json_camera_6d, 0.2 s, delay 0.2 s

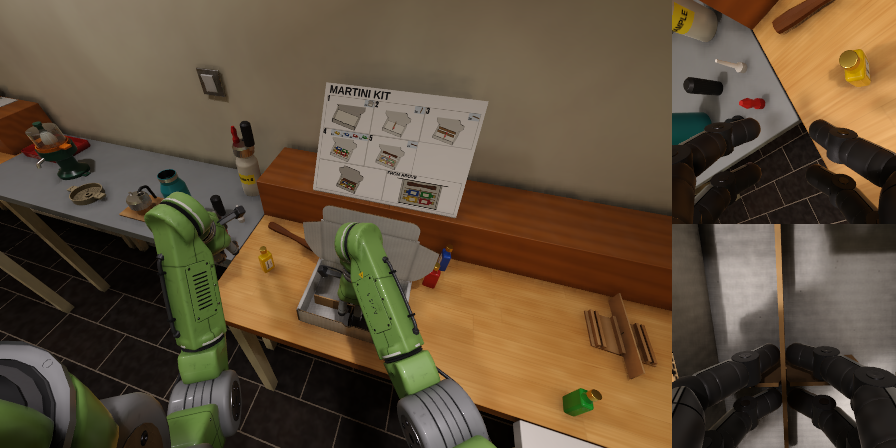R 45 212 739, 0 69 72, 31 -69 66, 3, tips 18 -10 145, 18 9 146, -18 10 146, -18 -9 146. L -282 37 716, -11 16 98, 54 84 -8, 33, tips 18 25 147, 18 -25 147, -18 -25 147, -18 25 146. Base. Camera 1568, 0 -69 -72
{"right": {"position": [0.045, 0.212, 0.739], "rotation": [-0.952, -0.219, 0.214, 0.306, -0.685, 0.661], "gripper": 0.003, "thumb": [0.018, -0.010, 0.145], "index": [0.018, 0.009, 0.146], "middle": [-0.018, 0.010, 0.146], "ring": [-0.018, -0.009, 0.146]}, "left": {"position": [-0.282, 0.037, 0.716], "rotation": [0.837, -0.517, 0.179, 0.536, 0.840, -0.079], "gripper": 0.033, "thumb": [0.018, 0.025, 0.147], "index": [0.018, -0.025, 0.147], "middle": [-0.018, -0.025, 0.147], "ring": [-0.018, 0.025, 0.146]}, "base": [0.000, 0.000, 0.000]}

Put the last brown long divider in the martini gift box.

{"right": {"position": [0.045, 0.211, 0.739], "rotation": [-0.952, -0.219, 0.214, 0.306, -0.685, 0.661], "gripper": 0.016, "thumb": [0.018, -0.016, 0.146], "index": [0.018, 0.016, 0.146], "middle": [-0.018, 0.016, 0.147], "ring": [-0.018, -0.016, 0.147]}, "left": {"position": [-0.282, 0.037, 0.716], "rotation": [0.837, -0.517, 0.180, 0.536, 0.841, -0.079], "gripper": 0.034, "thumb": [0.018, 0.025, 0.147], "index": [0.018, -0.025, 0.147], "middle": [-0.018, -0.025, 0.147], "ring": [-0.018, 0.025, 0.147]}, "base": [0.000, 0.000, 0.000]}
